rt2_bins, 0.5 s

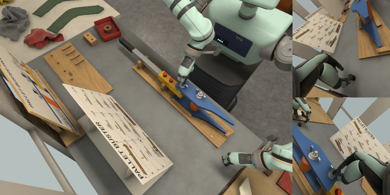R 474 -15 1006, -4 1 -100, 99 9 -4, 4, tips 13 27 104, 13 49 105, 5 38 53. L 579 308 902, 0 0 -100, -58 81 0, 15, tips 13 -20 104, 13 -59 105, 5 -37 62. Base. Camera 898 191 1669, -35 -35 -87, -69 73 -1

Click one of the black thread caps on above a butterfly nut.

0 128 128 128 128 128 128 234 125 110 135 125 146 135 128 128 128 128 128 128 128 128 128 205 128 128 128 128 128 128 128 128 128 128 128 128
